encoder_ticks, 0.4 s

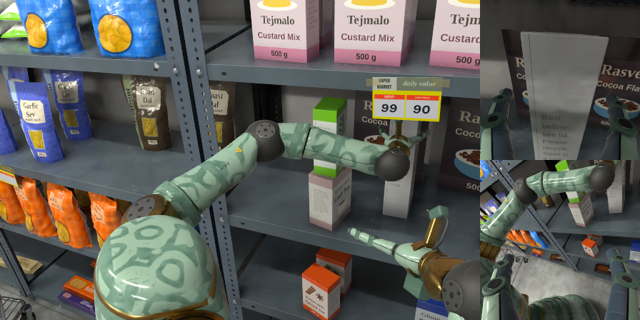R joints 66 48 -17 118 119 -76 97, 345 -90 304, 9 93 -35, 90 -23 -38, 83, tips 0 -50 96, 0 49 97. L joints 116 23 -123 67 -153 80 14, 635 254 247, 70 72 -6, 72 -70 0, 83, tips 0 50 96, 0 -50 97. Torso joints 308. Camera 53 -456 697, 23 84 -49, 94 -32 -10
2800,2595,1858,3389,3399,1179,3155,83,0,-50,96,0,49,97,3363,2310,654,2806,312,2963,2207,83,0,50,96,0,-50,97,308

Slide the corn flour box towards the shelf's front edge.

2800,2595,1859,3390,3400,1179,3155,83,0,-49,96,0,49,97,3333,2293,655,2689,309,2877,2182,79,0,44,98,0,-41,99,308
